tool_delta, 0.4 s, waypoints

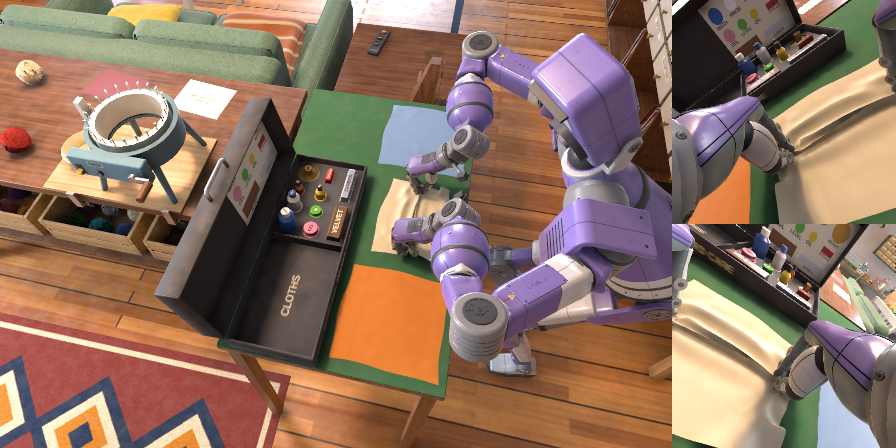R 181 1082 805, -2 100 -4, -97 -1 26, 0, tips 16 32 123, 21 45 124, 4 42 123, -12 47 122. L 136 1081 632, 0 100 5, 97 1 -25, 0, tips 15 -36 123, 21 -47 124, 3 -45 123, -12 -46 122. Base. Camera 1096, -4 84 54, 100 4 0

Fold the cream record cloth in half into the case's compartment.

R500500494498500500500t504533485i497482489m501494497 L500499494500500500500t504467484i497519490m501506496r500499500 B500500500
